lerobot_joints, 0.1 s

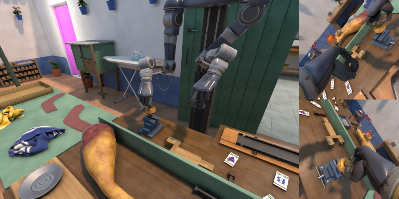R joints 15 8 -19 94 21 -70 -32, 477 -124 167, 0 0 -100, 82 57 0, 13, tips 17 27 106, 18 67 108, 7 43 74, -10 41 66, -22 40 58. L joints -89 38 104 117 -10 -78 -49, 415 118 233, 0 0 -100, -94 34 0, 52, tips 15 -12 124, 24 -79 125, 6 -79 125, -10 -43 56, -22 -42 51. Torso joints 771. Base. Camera 996 284 555, -70 -55 -46, -60 80 -4
{"right_j1.pos": 15.2, "right_j2.pos": 8.4, "right_j3.pos": -19.1, "right_j4.pos": 94.5, "right_j5.pos": 21.5, "right_j6.pos": -70.3, "right_j7.pos": -31.8, "right_grip.pos": 13, "right_thumb_x.pos": 17.3, "right_thumb_y.pos": 27.3, "right_thumb_z.pos": 106.2, "right_index_x.pos": 17.7, "right_index_y.pos": 66.7, "right_index_z.pos": 107.5, "right_middle_x.pos": 6.6, "right_middle_y.pos": 43.1, "right_middle_z.pos": 73.7, "right_ring_x.pos": -9.8, "right_ring_y.pos": 40.6, "right_ring_z.pos": 65.5, "right_little_x.pos": -21.5, "right_little_y.pos": 40.1, "right_little_z.pos": 58.3, "left_j1.pos": -89.0, "left_j2.pos": 37.7, "left_j3.pos": 104.5, "left_j4.pos": 117.2, "left_j5.pos": -9.6, "left_j6.pos": -78.0, "left_j7.pos": -48.6, "left_grip.pos": 54, "left_thumb_x.pos": 15.4, "left_thumb_y.pos": -12.4, "left_thumb_z.pos": 124.3, "left_index_x.pos": 24.1, "left_index_y.pos": -79.0, "left_index_z.pos": 125.3, "left_middle_x.pos": 6.3, "left_middle_y.pos": -79.3, "left_middle_z.pos": 125.2, "left_ring_x.pos": -10.0, "left_ring_y.pos": -43.1, "left_ring_z.pos": 55.8, "left_little_x.pos": -22.0, "left_little_y.pos": -41.9, "left_little_z.pos": 50.6, "t1.pos": 770.8, "forward.pos": 0.0, "left.pos": 0.0, "turn_left.pos": 0.0}

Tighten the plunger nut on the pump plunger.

{"right_j1.pos": 17.9, "right_j2.pos": 16.5, "right_j3.pos": -19.1, "right_j4.pos": 85.6, "right_j5.pos": 36.5, "right_j6.pos": -81.1, "right_j7.pos": -57.8, "right_grip.pos": 14, "right_thumb_x.pos": 17.3, "right_thumb_y.pos": 27.4, "right_thumb_z.pos": 106.2, "right_index_x.pos": 17.7, "right_index_y.pos": 66.3, "right_index_z.pos": 108.1, "right_middle_x.pos": 6.6, "right_middle_y.pos": 43.1, "right_middle_z.pos": 73.8, "right_ring_x.pos": -9.8, "right_ring_y.pos": 40.6, "right_ring_z.pos": 65.2, "right_little_x.pos": -20.9, "right_little_y.pos": 40.0, "right_little_z.pos": 58.6, "left_j1.pos": -88.9, "left_j2.pos": 37.6, "left_j3.pos": 104.4, "left_j4.pos": 117.2, "left_j5.pos": -9.6, "left_j6.pos": -78.0, "left_j7.pos": -48.6, "left_grip.pos": 38, "left_thumb_x.pos": 15.9, "left_thumb_y.pos": -24.7, "left_thumb_z.pos": 123.2, "left_index_x.pos": 23.5, "left_index_y.pos": -74.0, "left_index_z.pos": 124.6, "left_middle_x.pos": 6.2, "left_middle_y.pos": -73.5, "left_middle_z.pos": 123.9, "left_ring_x.pos": -10.1, "left_ring_y.pos": -43.3, "left_ring_z.pos": 55.7, "left_little_x.pos": -21.6, "left_little_y.pos": -41.9, "left_little_z.pos": 50.5, "t1.pos": 770.8, "forward.pos": 0.0, "left.pos": 0.0, "turn_left.pos": 0.0}
